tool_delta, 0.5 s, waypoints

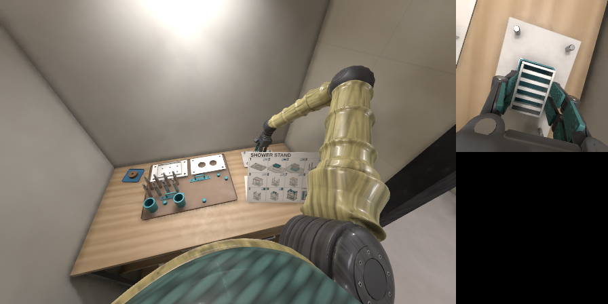R 228 766 805, -15 99 -1, -11 0 99, 58. Base. Head -36 43. Camera 829, 0 69 73, 100 0 0

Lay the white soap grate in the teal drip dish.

R494499503500500500494 B500500500 E501500
